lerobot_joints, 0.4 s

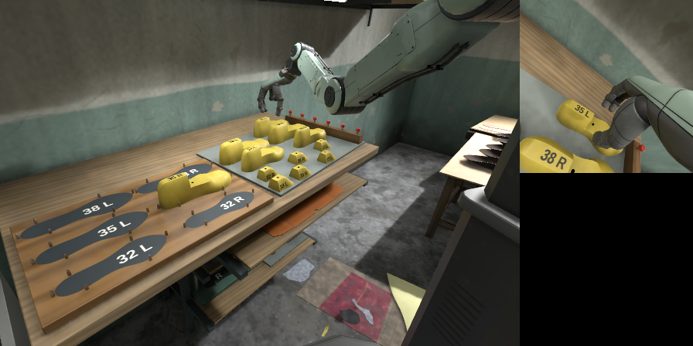R joints 4 48 61 20 -77 -32, 841 37 107, 0 0 -100, 87 49 0, 58, tips 20 18 149, 31 94 150, 8 95 150, -13 48 80. Torso joints 662. Base. Camera -256 448 444, 83 -28 -48, -31 -95 2
{"j1.pos": 3.5, "j2.pos": 48.1, "j3.pos": 60.5, "j4.pos": 19.6, "j5.pos": -76.9, "j6.pos": -31.8, "grip.pos": 50, "thumb_x.pos": 19.7, "thumb_y.pos": 17.6, "thumb_z.pos": 148.7, "index_x.pos": 30.7, "index_y.pos": 94.2, "index_z.pos": 150.2, "middle_x.pos": 8.4, "middle_y.pos": 95.1, "middle_z.pos": 150.1, "ring_x.pos": -13.5, "ring_y.pos": 48.1, "ring_z.pos": 79.5, "t1.pos": 661.5, "forward.pos": 0.0, "left.pos": 0.0, "turn_left.pos": 0.0}

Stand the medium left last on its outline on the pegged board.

{"j1.pos": 3.4, "j2.pos": 47.6, "j3.pos": 58.0, "j4.pos": 20.0, "j5.pos": -74.1, "j6.pos": -33.0, "grip.pos": 50, "thumb_x.pos": 19.7, "thumb_y.pos": 17.8, "thumb_z.pos": 148.7, "index_x.pos": 30.6, "index_y.pos": 94.8, "index_z.pos": 150.2, "middle_x.pos": 8.4, "middle_y.pos": 95.2, "middle_z.pos": 150.1, "ring_x.pos": -13.4, "ring_y.pos": 48.1, "ring_z.pos": 79.6, "t1.pos": 661.5, "forward.pos": 0.0, "left.pos": 0.0, "turn_left.pos": 0.0}
